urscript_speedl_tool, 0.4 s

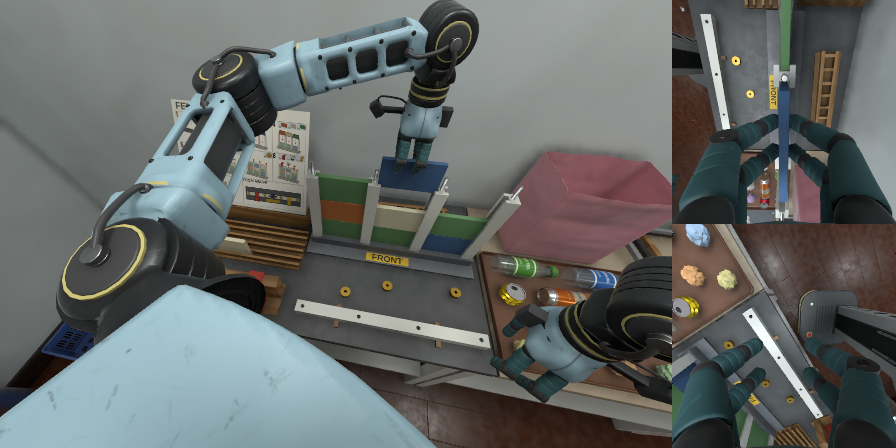R 285 424 66, 0 100 0, -65 0 -76, 42, tips 18 -29 131, 19 29 131, -19 29 131, -19 -29 131. L 149 321 406, 0 100 0, 17 0 98, 5, tips 19 10 130, 19 -11 130, -19 -11 130, -19 11 130. Base. Head 41 52. Camera 662, 0 79 61, 100 0 0

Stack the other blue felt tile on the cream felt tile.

speedl(in_tool([0.000, 0.000, 0.000, 0.00, 0.00, 0.00]), a=5) # right
rq_move(158) # right
set_thumb([0.000, 0.000, 0.000]) # right
set_index([0.000, 0.000, 0.000]) # right
set_middle([0.000, 0.000, 0.000]) # right
set_ring([0.000, 0.000, 0.000]) # right
speedl(in_tool([0.000, 0.000, 0.111, 0.00, 0.00, 0.00]), a=5) # left
rq_move(255) # left
set_thumb([0.000, 0.000, 0.000]) # left
set_index([0.000, 0.000, 0.000]) # left
set_middle([0.000, 0.000, 0.000]) # left
set_ring([0.000, 0.000, 0.000]) # left
set_base([0.000, 0.000, 0.000])
set_head([0.00, 0.00])
